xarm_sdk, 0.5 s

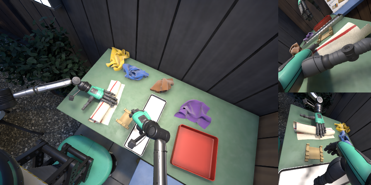R 437 -320 890, -8 5 -100, 57 82 0, 88, tips 15 -5 124, 21 98 125, 4 98 125, -13 99 122, -28 99 105. L 501 -43 736, 3 -30 -95, -9 95 -31, 96, tips 122 -3 33, 27 -143 97, 4 -154 102, -17 -145 97, -40 -124 84. Base. Camera 308 -365 1560, 41 15 -90, 45 -89 5
right.set_servo_cartesian([437.5, -320.5, 890.5, -179.8, -5.4, 145.3])
right.set_gripper_position(783)
right.move_thumb(14.9, -5.2, 124.2)
right.move_index(21.4, 98.3, 125.4)
right.move_middle(3.8, 98.2, 125.4)
right.move_ring(-12.6, 98.9, 121.9)
right.move_little(-28.0, 98.7, 105.3)
left.set_servo_cartesian([500.8, -43.4, 736.4, -162.2, 0.2, -174.7])
left.set_gripper_position(850)
left.move_thumb(122.3, -3.2, 33.0)
left.move_index(26.9, -143.3, 96.7)
left.move_middle(4.4, -153.8, 101.8)
left.move_ring(-17.4, -145.4, 96.9)
left.move_little(-39.5, -123.9, 83.8)
base.move(0.0, 0.0, 0.0)

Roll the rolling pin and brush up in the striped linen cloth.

right.set_servo_cartesian([437.6, -320.4, 890.4, -179.8, -5.4, 145.3])
right.set_gripper_position(779)
right.move_thumb(15.0, -5.1, 124.3)
right.move_index(21.1, 97.8, 125.3)
right.move_middle(3.8, 98.4, 125.4)
right.move_ring(-12.6, 99.1, 121.9)
right.move_little(-27.9, 98.7, 105.8)
left.set_servo_cartesian([503.2, -68.9, 730.7, -160.5, -0.1, -174.5])
left.move_thumb(122.3, -3.1, 33.1)
left.move_index(26.9, -143.2, 96.9)
left.move_middle(4.4, -153.7, 101.9)
left.move_ring(-17.4, -145.3, 97.0)
left.move_little(-40.0, -122.3, 85.6)
